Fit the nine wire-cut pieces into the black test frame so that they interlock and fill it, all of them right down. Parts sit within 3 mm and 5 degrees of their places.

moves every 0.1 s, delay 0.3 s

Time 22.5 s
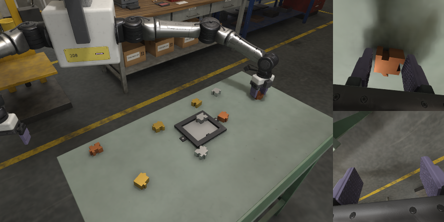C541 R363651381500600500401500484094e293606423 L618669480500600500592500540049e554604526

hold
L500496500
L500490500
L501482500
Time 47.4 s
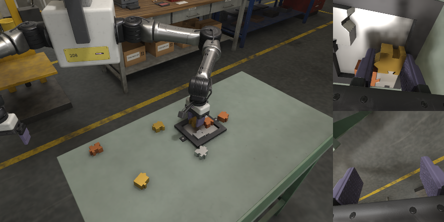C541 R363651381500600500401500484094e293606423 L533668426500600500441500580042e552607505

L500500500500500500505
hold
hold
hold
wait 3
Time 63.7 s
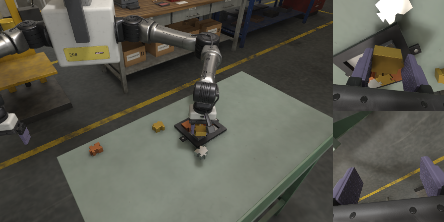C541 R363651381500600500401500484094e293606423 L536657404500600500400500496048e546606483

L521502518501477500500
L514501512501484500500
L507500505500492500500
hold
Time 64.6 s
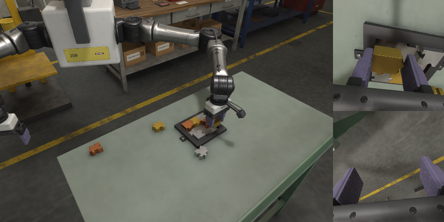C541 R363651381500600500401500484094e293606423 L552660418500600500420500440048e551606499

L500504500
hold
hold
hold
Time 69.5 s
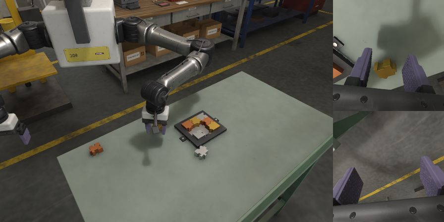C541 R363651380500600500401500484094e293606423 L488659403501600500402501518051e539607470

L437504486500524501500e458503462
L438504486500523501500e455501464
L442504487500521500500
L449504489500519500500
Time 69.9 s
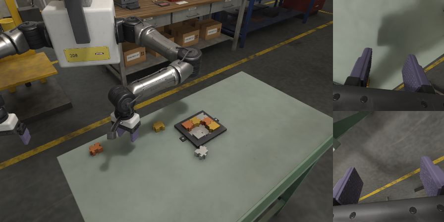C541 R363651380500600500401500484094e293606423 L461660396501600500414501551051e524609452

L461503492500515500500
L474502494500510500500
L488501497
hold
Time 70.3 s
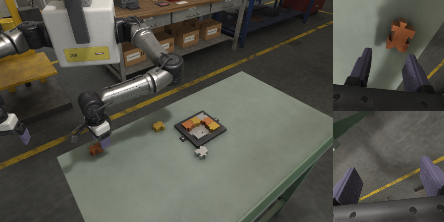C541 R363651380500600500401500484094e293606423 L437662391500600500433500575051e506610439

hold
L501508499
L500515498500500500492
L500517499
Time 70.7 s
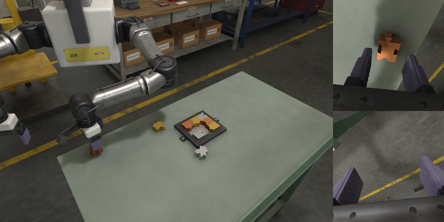C541 R363651380500600500401500484094e293606423 L433662390501600500438500578051e499611436

L500515500
L500509500
hold
L500500500
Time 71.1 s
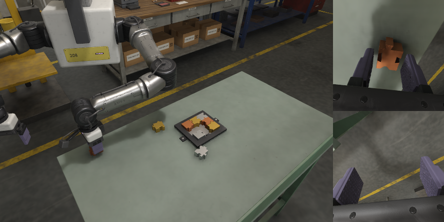C541 R363651381500600500401500484094e293606423 L433668389500600500438500578043e499613436

L500500500499500500460
L500500500500500500460
L500500500500500500465
hold
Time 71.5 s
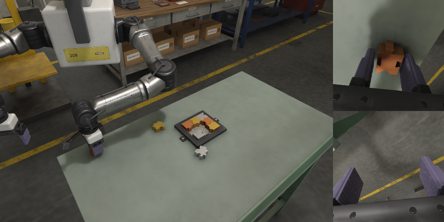C541 R363651380500600500401500484094e293606423 L433669389501600500438500578043e499615436

L500499500
L500493500
L500486500e503489500
L501478500
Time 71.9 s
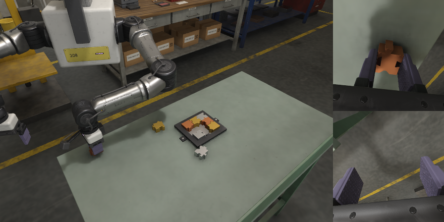C541 R363651380500600500401500484094e293606423 L433669389500600500438500578035e499615436

L501474499
L500481499
hold
hold
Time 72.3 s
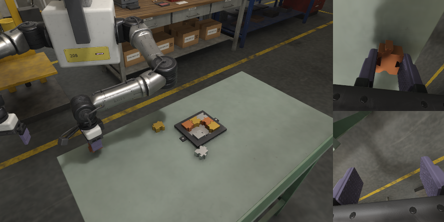C541 R363651381500600500401500484094e293607423 L433663389501600500438500578035e499611436

hold
L514498503
L529496506
L546495509
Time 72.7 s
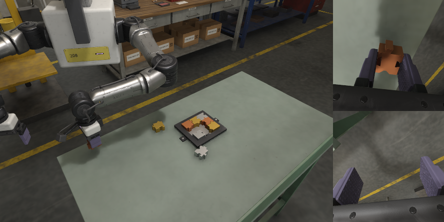C541 R363651381500600500401500484094e293607423 L433660389501600500438500578035e499609436

L555495511500501500500e542495526
L559495512e543494530
L558495512e540495532
L559496512e538495534
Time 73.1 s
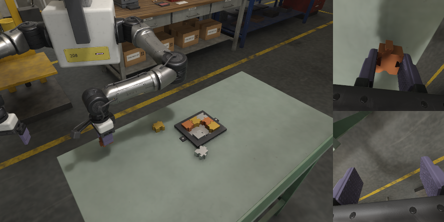C541 R363651381500600500401500484094e293607423 L447658392500600500438501578035e509609441

Re500497499 L559497512501501500500e534496535
L560498512e531497535
L559498511e529496537
L559500512
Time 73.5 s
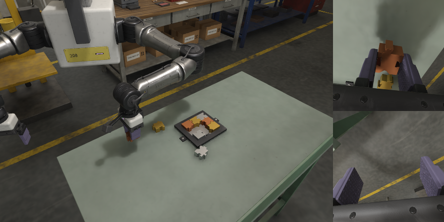C541 R363651381500600500401500484094e293607423 L472657398500600500439501579035e527606455

L559500512
L559501512
L559501511
L559502512500501500500
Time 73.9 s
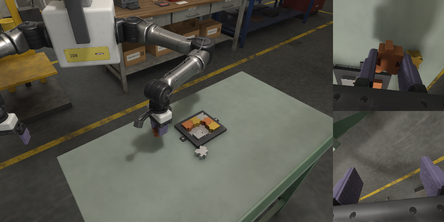C541 R363651381500600500401500484094e293605423 L498657403500600500439500580035e539605471

L558502512e512497529
L554503511e509495523
L548503509
L537503507
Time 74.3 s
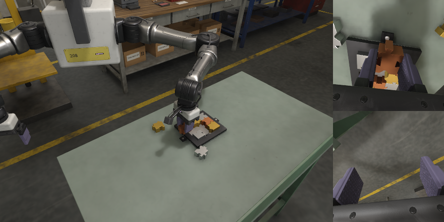C541 R363651381500600500401500484094e293605423 L523658408500600500440499580035e547606485

L524501505
L512500502
hold
hold
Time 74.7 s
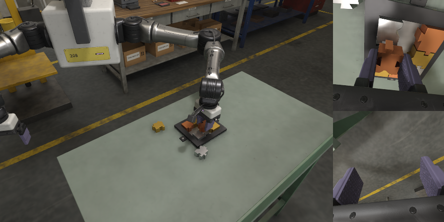C541 R363651381500600500401500484094e293605423 L542659412500600500440500580035e549605493

hold
hold
hold
L500502499
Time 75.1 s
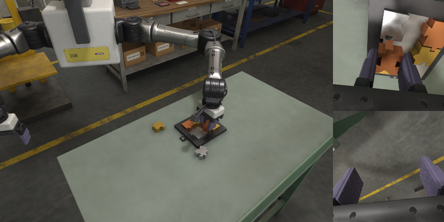C541 R363651381500600500401500484094e293605423 L544659412500600500440500580035e550605493

L500505499
L500506499
L500505500
hold
hold
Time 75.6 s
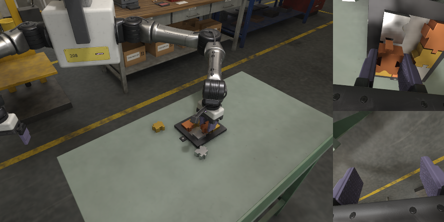C541 R363651381500600500401500484094e293605423 L544661412500600500440500580035e550606493

hold
L500502500
L500506500
L500507500
L500505500
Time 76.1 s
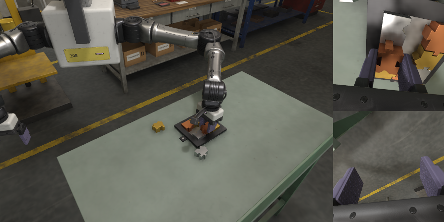C541 R363651381500600500401500484094e293605423 L544662412500600500440500580035e550606493

hold
L501500500
hold
hold
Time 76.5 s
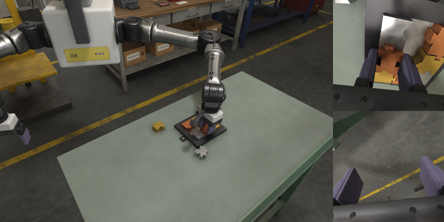C541 R363651381500600500401500484094e293605423 L543665412500600500440500580035e549607493

L500502500
L500505499
L500505499
L501503499
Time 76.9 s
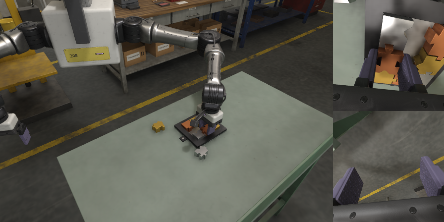C541 R363651381500600500401500484094e293605423 L544665412500600500440500580035e549607493

hold
hold
hold
L501500499499500500515
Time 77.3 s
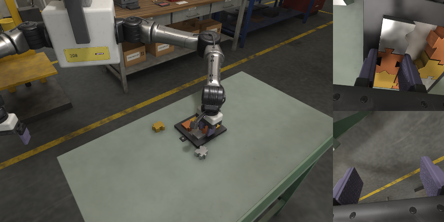C541 R363651381500600500401500484094e293605423 L544668412500600501440499580035e549608492

L501500499499500500505
hold
hold
L500500500
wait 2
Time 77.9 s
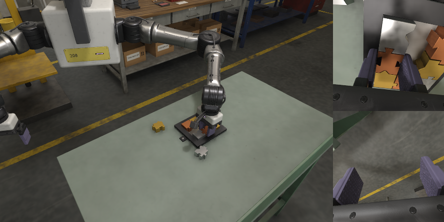C541 R363651381500600500401500484094e293605423 L544668412500600500440500580041e549608493

hold
hold
L500493500
L500486500
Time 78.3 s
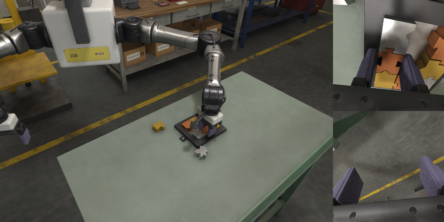C541 R363651381500600500401500484094e293605423 L544668412500600500440500580040e549608493

L498484500
L494486501500499500524
L485490502500491500500
L475493504501482500500
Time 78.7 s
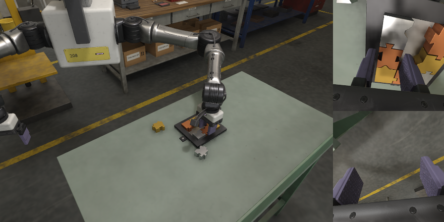C541 R363651381500600500401500484094e293605423 L544664412500600500440500580040e550607493

L463495506501472500500
L454495507500465500500e499497496
L451497508500462500500e498496493
L450499508500461500500
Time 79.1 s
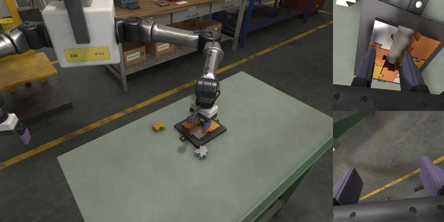C541 R363651381500600500401500484094e293605423 L536660414500600500426500567045e550606494

L451502508500461501500
L451504508500462501500
L454506507500465501500
L459506506500469500500
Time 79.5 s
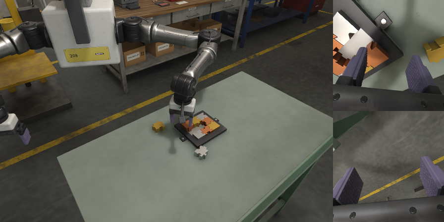C541 R363651381500600500401500484094e293606423 L515659417501600500402501517064e549605491

L470506505500476500500
L480505503500483501500
L490503502500491501500
hold
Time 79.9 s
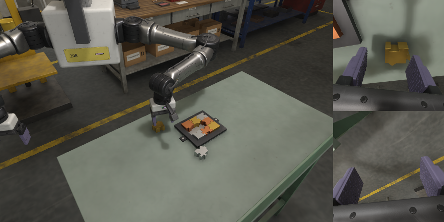C541 R363651380500600500401500484094e293605423 L496661420501600500405501469064e546608485

L500500500
hold
L500501500
L501507499
L501514499500500500492
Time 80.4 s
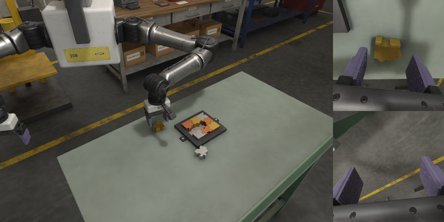C541 R363651380500600500401500484094e293605423 L492662420500600500409500458064e545609482

L501515500e499503499
L500512500e500501500
hold
L500502500
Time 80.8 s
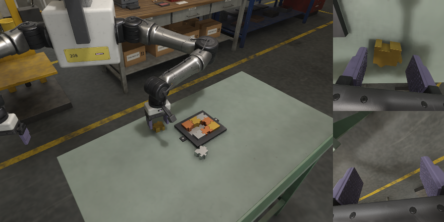C541 R363651380500600500401500484094e293606423 L492666420500600500409500458064e545610482

hold
L500500500501500500460
L500500500501500500460
L500500500500500500460
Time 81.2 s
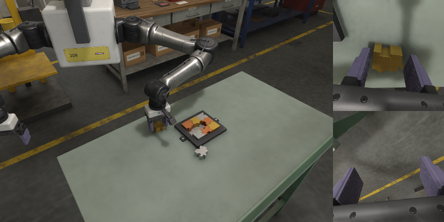C541 R363651380500600500401500484094e293605423 L492668420500600499409500458056e545610482

L500500500499500500490
L500496500500500500490
L500490500500500500490
L500481499
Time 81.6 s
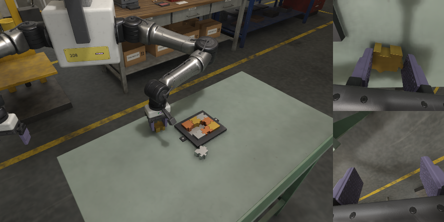C541 R363651381500600500401500484094e293605423 L492668420500600500409500458048e545610482

L501475499
L501477500
L500488500
hold
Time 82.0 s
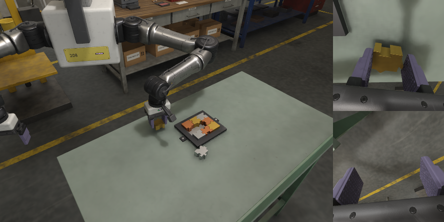C541 R363651381500600500401500484094e293605423 L492663420500600500409500458048e545609482

hold
hold
hold
hold
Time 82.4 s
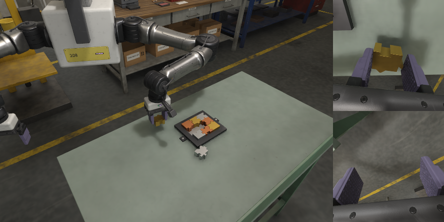C541 R363651381500600500401500484094e293605423 L492659420500600500409500458048e545607482

L504498499500510500500
L509496498500520500500
L514495498500529500500
L517495497500536500500
L519495497500539500500e503495507
L519495497500540499500e503495507
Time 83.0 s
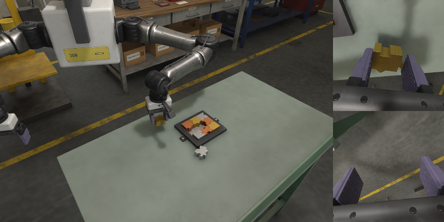C541 R363651381500600500401500484094e293605423 L494658420500600500404500472048e546607483

L518496497500540499500e502495505
L518497497500541500500
L518497497500541500500
L518498497500540500500
